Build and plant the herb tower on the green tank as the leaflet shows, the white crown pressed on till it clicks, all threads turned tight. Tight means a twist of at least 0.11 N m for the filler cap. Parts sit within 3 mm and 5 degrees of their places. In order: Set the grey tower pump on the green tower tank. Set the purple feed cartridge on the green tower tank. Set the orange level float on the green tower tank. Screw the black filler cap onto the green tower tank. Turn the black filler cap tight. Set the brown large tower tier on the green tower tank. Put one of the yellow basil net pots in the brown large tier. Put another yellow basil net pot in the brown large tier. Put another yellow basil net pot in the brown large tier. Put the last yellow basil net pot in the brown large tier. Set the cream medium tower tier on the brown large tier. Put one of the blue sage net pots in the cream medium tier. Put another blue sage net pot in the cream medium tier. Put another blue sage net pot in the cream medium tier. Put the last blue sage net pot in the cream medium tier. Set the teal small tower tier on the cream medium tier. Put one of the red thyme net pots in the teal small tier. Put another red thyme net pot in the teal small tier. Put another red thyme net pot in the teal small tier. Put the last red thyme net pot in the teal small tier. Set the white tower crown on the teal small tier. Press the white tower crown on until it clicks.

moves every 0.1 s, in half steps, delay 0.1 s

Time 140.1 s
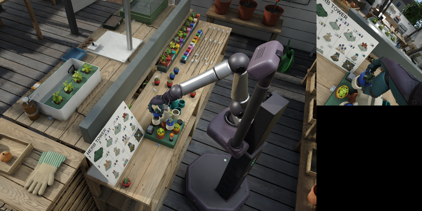C549 R500798497500600499409501541040t515516624i524572625m506571625r490542556l478541551e597692487

R504506502
hold
hold
hold
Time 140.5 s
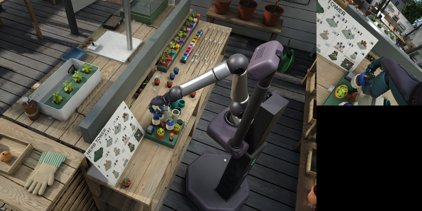C549 R501799498500600500409500542040t515516624i524572625m506571625r490542556l478541551e596692486

R498500504
R496504505501500498500
R496514505
R498526504
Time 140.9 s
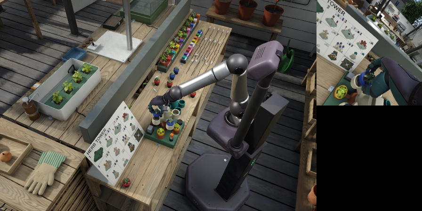C549 R500800498501600500409501542040t515516624i524572625m506571625r490542556l478541551e595693486

R501538503
R504546502
R504546502
R504542500
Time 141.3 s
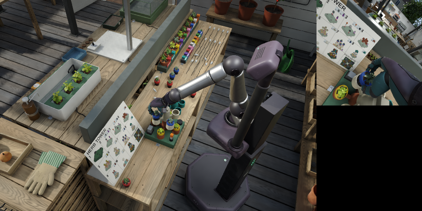C549 R500806499501600500409501542040t515516624i524572625m506571625r490542556l478541551e590694484

Ri499495499m500492497r500501499
R503514499
hold
hold
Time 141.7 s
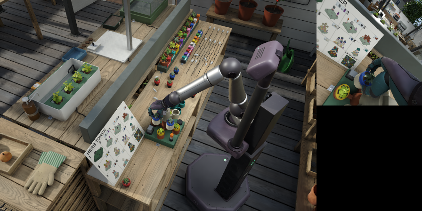C549 R500810499501600500409501542040t515516624i524572625m506570625r490543556l478541551e588696482

hold
Rt500509499i500496499m500494498
R503496499t500503500i500499500m500498500
Rt500499500i500501500m500501500
R502494501t500497500i500504500m500503500
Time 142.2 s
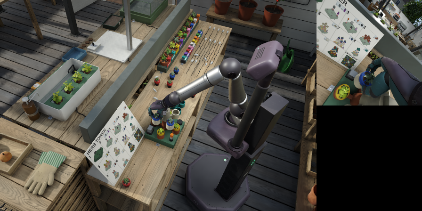C549 R500810499501600500409501542041t515515624i524572625m506571625r490543556l478541551e588696482

R502478501t500495500i500505500m500505500
R502454501t500486500i500516500m500518500r500498504l500499502
R502420501t500491500i500513500m500515500l500498505
R505394509t500496500r500498507l500499504
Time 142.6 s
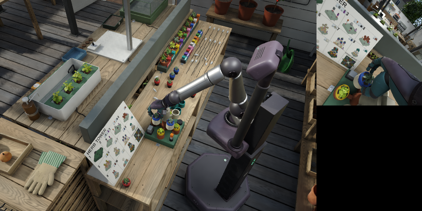C549 R500806499501600500409501542062t515506624i524583626m506583626r490542558l478541552e592694485

R511384534
R521394565500502500500r500500504l500500502
R529434599i499501500r500500502
R533476623500504500500r500500502
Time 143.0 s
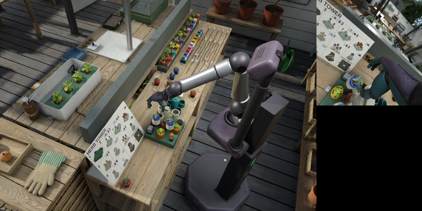C549 R501790504501600500409500542068t515505624i524588625m506588625r490541564l478540556e603690490

R537512639500504500500r500500502l501500502
R536532645500506500500
R540540647
R540542647502506501500l500500501
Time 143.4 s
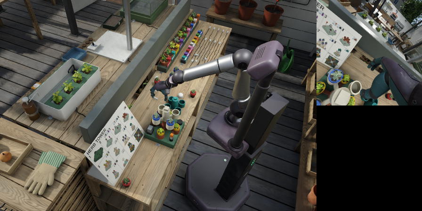C549 R506791526501600500410501544069t515505624i523589625m506588625r490540566l479540558e603691496

R540544647502506501500l500499501
R540544647
R540544647500506500500
R540542647499506502500
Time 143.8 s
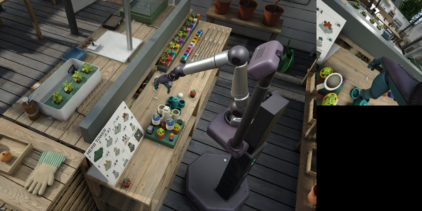C549 R512798548501600500412501547069t515505624i523589625m506588625r490540566l479539560e600693507

R541542645499506502500
R541542645501506503500
R541542645
R541542645502506501500
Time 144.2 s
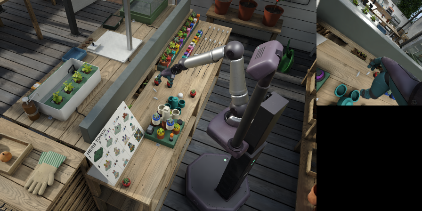C549 R517805571501600500413500550069t515505624i523589625m506588625r490540566l479539560e600698524

R541544645
R539544644500506500500
R539544644499506502500
R539544644499506502500
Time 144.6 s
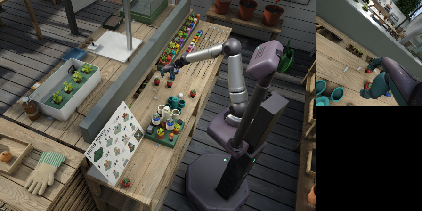C549 R523812594501600500414501552069t515505624i523589625m506588625r490540566l479539560e602707540

R541544645
R539544644502506501500
R539542644502506501500
R538546641502506501500
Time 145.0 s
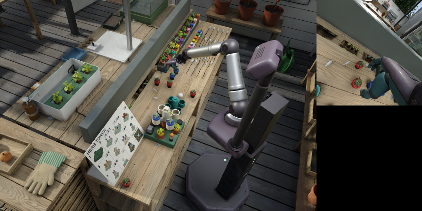C549 R529819617500600500416500554069t515505624i523589625m506588625r490540566l479539560e605719554

R533558623
R529570599500504500500
R518574561
R512566532
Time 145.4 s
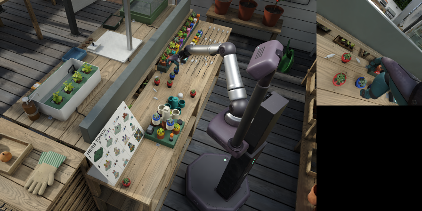C549 R534828636500600499417501556069t515505624i523589625m506588625r490540566l479539560e606733564

R504544511
hold
R500506500
R501502498
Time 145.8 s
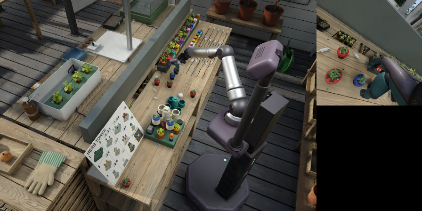C549 R535835639500600500418501557069t515505624i523589625m506588625r490540566l479539560e606738566

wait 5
R499498497
hold
hold
R501512498t500505500i500494500m500495500
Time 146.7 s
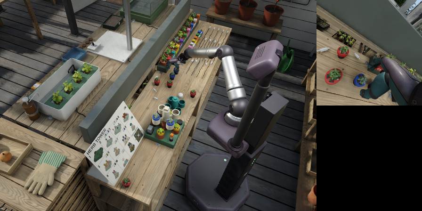C549 R534836638500600500418500557069t515505624i523589625m506588625r490540566l479539560e606738566

R501528498
R499546497t500505500m500495500
R499554497t500505500i500495500m500495500
R499554497t500504500i500495500m500495500
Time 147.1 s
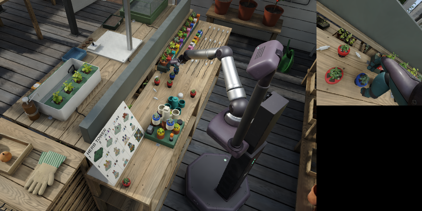C549 R534841638500600500418501557057t515510624i523582625m506582625r490540566l479539560e605741568

R501548498t500504500i500495500m500495500
R501534498t500504500i500495500m500495500
Rt500504500i500495500m500495500
Rt500504500i500495500m500495500
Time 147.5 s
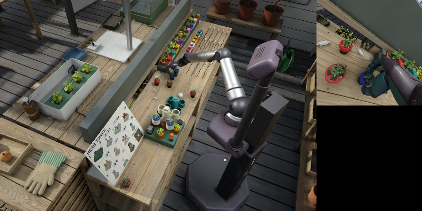C549 R534848638500600500418500557045t515515624i523576625m506576625r490540566l479539560e605745569

Rt500504500i500495500m500495500
Rt500499500i500495500m500495500
Rt500503500i500499500m500499500
Rt500509499i500499500m500498499r500500498l500501498
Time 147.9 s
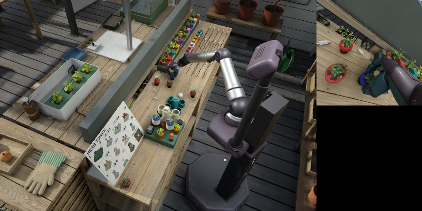C549 R534848638500600500418500557042t515515625i523572625m506572626r490540566l479539560e605745569

Rt501515498i500498499m500497498r500500497l501500497
Rt501513498i500496499l501501497
R501496498t501513498i499493499m500493498r500500497l501501497
R501480498t501511498r500500497
